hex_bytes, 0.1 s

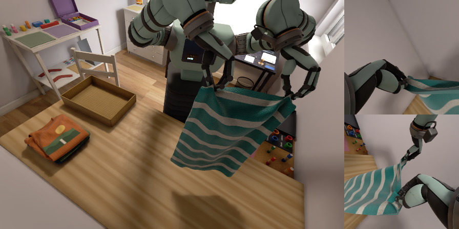R 125 233 307, -1 90 -43, 95 -13 -29, 1, tips 12 36 103, 13 50 105, 3 49 104. L 323 232 302, -1 90 -43, -61 33 72, 0, tips 13 -37 102, 17 -50 105, 3 -48 105. Base. Camera 794, 9 75 66, 99 -12 0

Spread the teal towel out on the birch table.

800800800800800800FFF800800800800800800800800800800800800800800800FFF800800800800800800800800800800800800
